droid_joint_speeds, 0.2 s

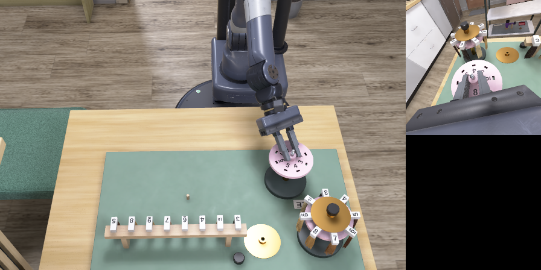R joints -1 21 91 52 24 117, 626 86 150, 74 34 -58, 42 -91 0, 21. Torso joints 268. Base. Camera 1304 -160 1144, -60 1 -80, 1 100 0

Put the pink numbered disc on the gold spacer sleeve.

[0.00, 0.03, 0.03, 0.10, -0.04, -0.11, 0.86, 0.000, 0.000, 0.000, 0.00]
